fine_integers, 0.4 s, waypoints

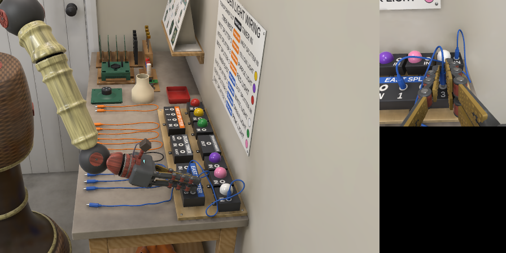R 600 -625 86, 92 -20 -33, -20 -98 2, 11. Base. Camera 233 -1509 831, 32 80 -51, 94 -34 5
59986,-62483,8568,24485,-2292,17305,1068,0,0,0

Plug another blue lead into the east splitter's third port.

59340,-61985,7027,24772,-2330,16965,693,12,17,-2
